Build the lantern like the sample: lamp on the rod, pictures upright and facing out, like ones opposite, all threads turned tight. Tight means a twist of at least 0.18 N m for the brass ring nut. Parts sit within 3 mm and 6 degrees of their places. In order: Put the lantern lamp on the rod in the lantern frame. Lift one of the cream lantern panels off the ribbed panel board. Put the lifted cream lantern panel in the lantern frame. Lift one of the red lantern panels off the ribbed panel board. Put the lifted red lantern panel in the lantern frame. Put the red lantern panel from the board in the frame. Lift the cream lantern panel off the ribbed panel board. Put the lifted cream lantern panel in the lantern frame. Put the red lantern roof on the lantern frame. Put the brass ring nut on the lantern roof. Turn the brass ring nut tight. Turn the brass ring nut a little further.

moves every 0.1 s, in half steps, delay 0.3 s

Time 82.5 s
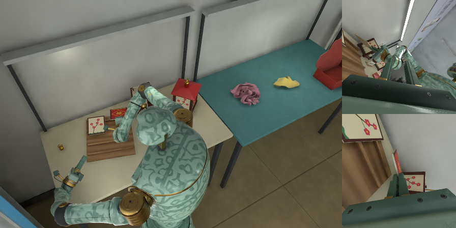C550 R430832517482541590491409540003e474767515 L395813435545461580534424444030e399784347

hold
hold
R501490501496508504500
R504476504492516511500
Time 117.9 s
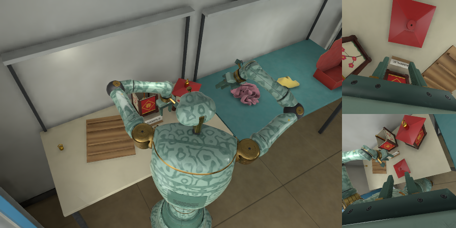C550 R573749503446580524582545535030e656739456 L505824513500600501417500444052e437750498

L518530458
L508514480
hold
hold
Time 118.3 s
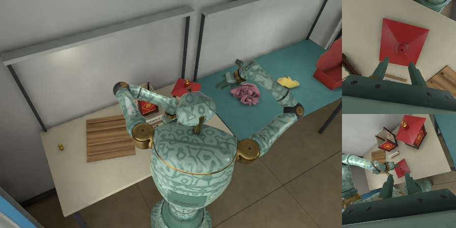C550 R573749503446580524582545535030e656739456 L511836497500600500419500442052e444756502

hold
L499512497
L499528497
L497548497501500498500
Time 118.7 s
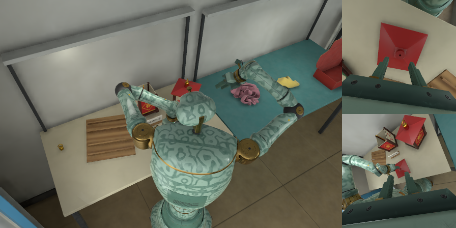C550 R572749503446580524582545535030e656739456 L512837495500600500419500442052e444756502

L496558494
L496554494
L499542497
L501528498
